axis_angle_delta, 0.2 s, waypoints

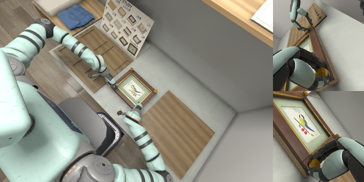R 363 -158 54, 0 1 -100, 98 18 0, 16, tips 12 25 104, 20 52 105, 5 55 106. L 369 77 54, 0 1 -100, -17 98 1, 17, tips 12 -25 104, 20 -54 105, 6 -55 105. Base. Camera 183 -228 871, 31 18 -93, 68 -73 8

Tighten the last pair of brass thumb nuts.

right position: 0.0 -0.1 0.1; rotation: -0.03 0.00 -1.00 22.4; gripper: 0.2; thumb: 0.1 1.5 -0.5; index: -0.1 -0.6 -0.2; middle: 0.0 -0.8 -0.3
left position: 0.2 0.0 0.1; rotation: -0.02 0.01 -1.00 21.9; gripper: 0.2; thumb: 0.1 -1.3 -0.4; index: -0.1 0.7 -0.2; middle: 0.0 0.6 -0.2
base: 0.0 0.0 0.0
